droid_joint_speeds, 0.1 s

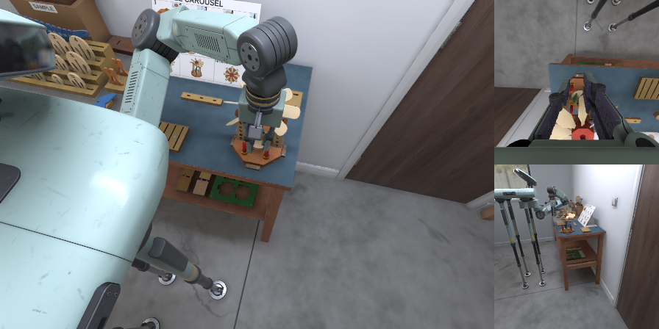R joints -9 111 53 119 51 108 54, 389 -270 1062, 0 1 -100, -4 100 1, 23. Torso joints 608. Base. Camera 48 -323 1541, 50 12 -86, 24 -97 0

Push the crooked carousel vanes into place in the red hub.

[0.01, -0.09, 0.13, 0.15, 0.13, -0.12, -0.04, 0.81, 0.000, 0.000, 0.000, 0.00]
